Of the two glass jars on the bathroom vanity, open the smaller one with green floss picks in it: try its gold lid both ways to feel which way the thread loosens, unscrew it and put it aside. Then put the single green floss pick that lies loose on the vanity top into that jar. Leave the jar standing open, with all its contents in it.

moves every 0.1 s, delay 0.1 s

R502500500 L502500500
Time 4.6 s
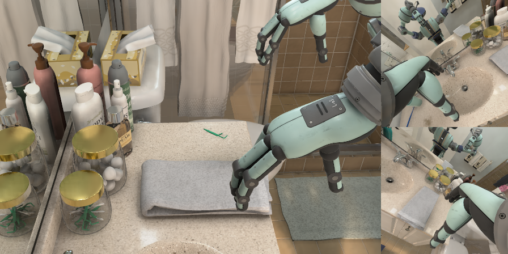C537 R553594428500600501400500496096t515488623i521606624m504606625r487607622e624599473 L531589337500600500600500504096t515512623i521394624m504394625r487393622e587573267

R502497500 L502497500
R502491500e493488497 L502491500e494497504
R501483500e494480497 L502483500e494488503
R502476499e493474496 L502476500e494483504
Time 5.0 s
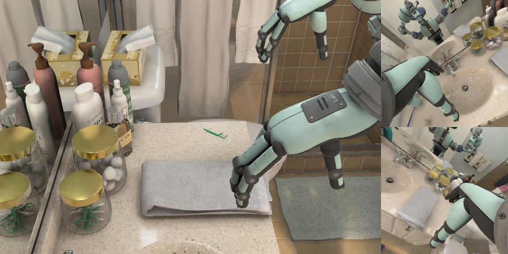C537 R553590428500600501400500496096t515488623i521606624m504606625r487607622e624595473 L531585337500600501600500504096t515512623i521394624m504394625r487393622e587569268

R502473500e492473495 L502473500e495483506
R502476500e493475496 L502476500e494484505
R502478500e493476496 L502479500e494485504
R501481500e493478497 L502482500e493486503
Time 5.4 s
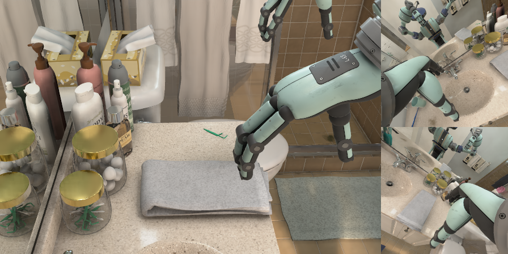C537 R553579428500600501400500496096t515488623i521606624m504606625r487607622e624585473 L531575337500600501600500504096t515512623i521394624m504394625r487393622e587559268

R501480500e493477497 L502480500e494485504
R502481500e494478497 L502481500e493486504
R503487499e495481499 L502487501e492488502
R502494500 L502494500
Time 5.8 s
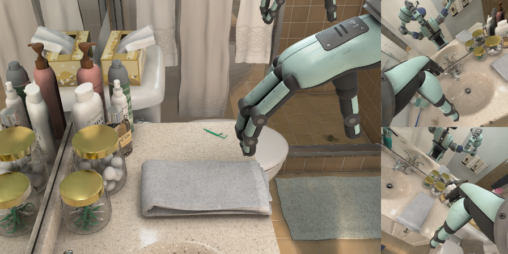C537 R553572428500600501400500496096t515488623i521606624m504606625r487607622e624579473 L531567337500600501600500504096t515512623i521394624m504394625r487393622e587553268

L501499500
R501501500 L501501500
hold
hold
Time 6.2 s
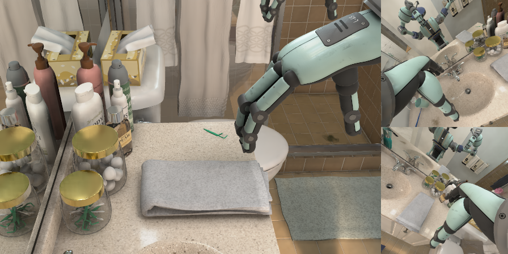C537 R553572428500600501400500496096t515488623i521606624m504606625r487607622e625577473 L531567337500600501600500504096t515512623i521394624m504394625r487393622e587550267

hold
Lt500504499i500495498m500498499
Lt498512494i500487493m500491495r500495497
Lt501519489i500481488m500485491r500486492
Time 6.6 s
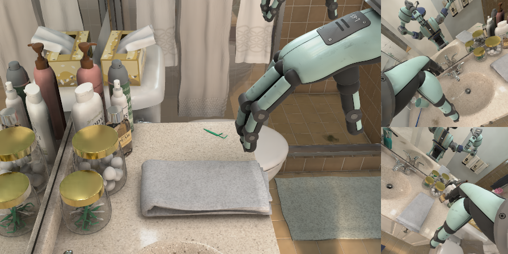C537 R553572428500600501400500496096t515488623i521606624m504606625r487607622e625577473 L531567337500600501600500504096t515514622i521392623m504393625r487393621e587550267

Lt501519487i500482487m500484489r500483489
Lt502513489i500488489m500485488r500483487
Lt499507493i500493492m500490491
Lt500503497m500494495r500493494
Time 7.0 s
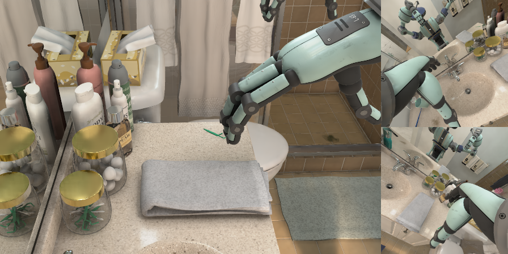C537 R553572428500600501400500496096t515488623i521606624m504606625r487607622e625577473 L531567337500600501600500504096t516535609i521373610m504374612r487374609e587550267

Lt497501499
R499501499 L501502501502500500500t500500499
R489507495500500501500 L500512505508500501500
R477514489 L498524509515500501500
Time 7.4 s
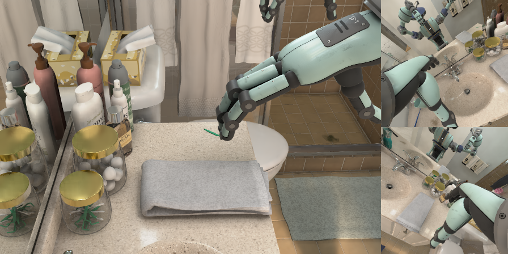C537 R551573428500600501400500496096t515488623i521606624m504606625r487607622e624577473 L531569339499600506600501504096t515536606i521370607m504370608r487369605e586552265

R466519485500501501500 L495535512521500501500
R459523482500501502500t500501500i500499500r500499500 L493542515526500501500
R455527481500501502500m500499500e471492485 L493547518529501501500e480547469
R452529480500501502500e468491482 L494550520531501501500
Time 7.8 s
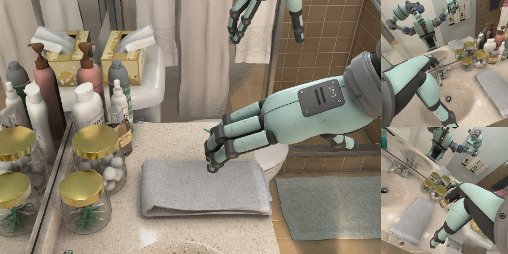C537 R535582421498600501400498497096t515489623i521605624m504606625r487606622e618576471 L528584346498593537600501504096t515536606i521370607m504370608r487369605e581562255

R452528480500501503500e464493479 L495550520532500501500
R453528480500501503500t500501501i500499501m500498500r500499500e462496477 L495551520532500501500
R453529481500500503500t500500501i500500501m500499500r500499500e461498475 L494552521531500501500
R454527482499500503500t500501501i500499501m500498500r500499500e461499473 L494549521529500502500
